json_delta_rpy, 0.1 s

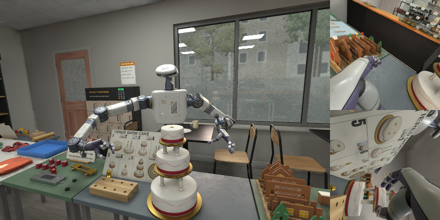R 545 -351 179, 51 77 -39, -70 63 33, 44, tips 15 17 124, 24 76 125, 7 76 125, -10 40 66, -22 39 60. L 479 301 192, 52 -63 -57, -77 -64 0, 96, tips 15 28 114, 21 -121 114, 4 -122 115, -12 -123 111, -28 -118 91. Base. Camera 1469 69 588, -98 -8 -16, -7 100 -4

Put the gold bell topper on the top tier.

{"right": {"position": {"x": -5.4, "y": -7.6, "z": -14.2}, "rotation": {"roll": -3.0, "pitch": -1.3, "yaw": 2.2}, "grip": 0.45}}
